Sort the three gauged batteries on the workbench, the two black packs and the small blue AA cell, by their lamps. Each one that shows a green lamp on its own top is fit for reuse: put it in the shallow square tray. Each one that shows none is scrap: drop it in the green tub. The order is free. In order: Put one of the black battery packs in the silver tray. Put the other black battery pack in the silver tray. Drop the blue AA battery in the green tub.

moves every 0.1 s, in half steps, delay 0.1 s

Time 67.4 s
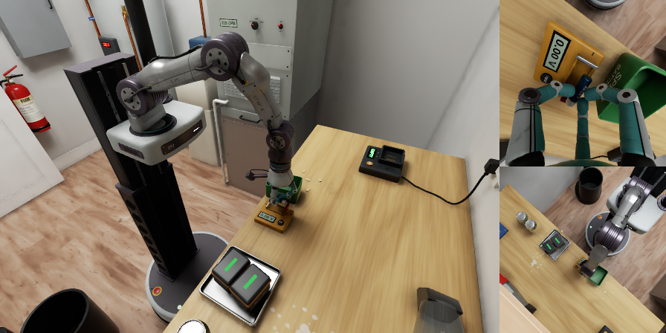C539 R518637381505600498551499586011t500482612i508505610m492505610e484534394

R502482527492508470500
R502488529493508466500
R502490529493508464500
R502490529495506464500
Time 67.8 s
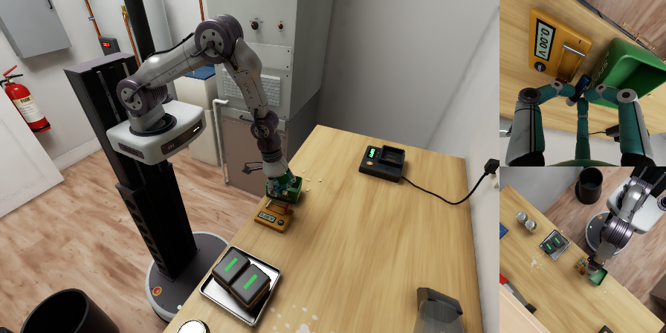C539 R519634386527596491555492583007t500485611i507504609m493504609e482527398

R502492529497506465500t500504499i498499499m503498499
R502492529497506465500t500503500i498499499
R501492523500504471500t500503502i498499502m502499502
R499496512499502484500t500503502m502499502
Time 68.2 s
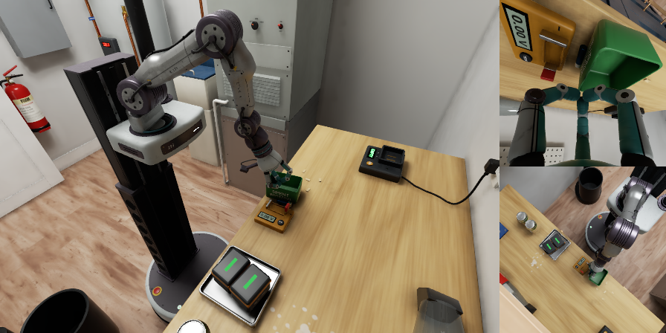C539 R521632392548587488555481581002t500490610i506504610m495503610e482527401

R499498504t500504501i497498501m503498501
Rt500505500i496498500m503498500
R496498497t500501500i500500499m499501499
R497496495498498500500t500486501i513507499m487508499
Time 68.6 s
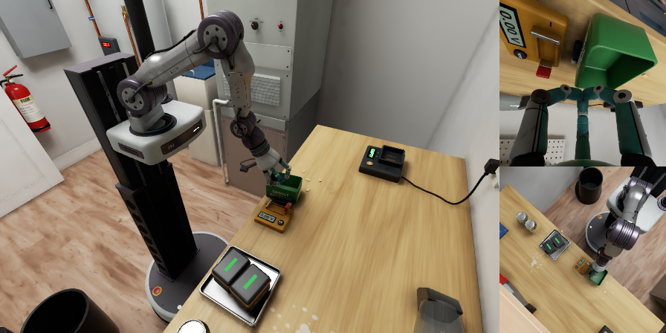C539 R521632392550586488555480581000t500493612i506503613m495503612e483527402

R497492495496494497500t500476500i523513501m477513501
R499488496493490496500t500475506i530518511m469518512
R499484494489486496500t500468510i531518510m467519511
R497482493487484493500t500464510i536521508m464521508
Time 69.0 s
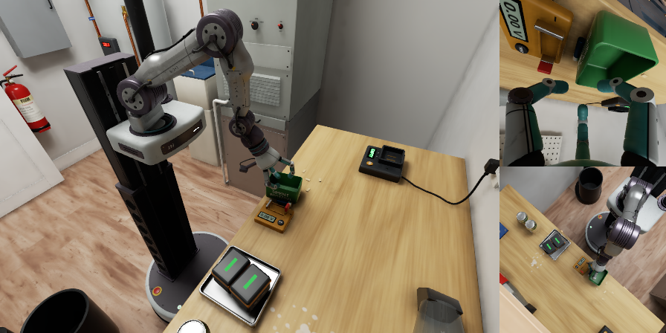C539 R521630392553584487548484586074t500459621i539522622m460523623e482526402

R497480493485484493500t500468505
R497482493485484495500t500479501m486508499
R500482492485484495500i504502499
R500484492485484495500
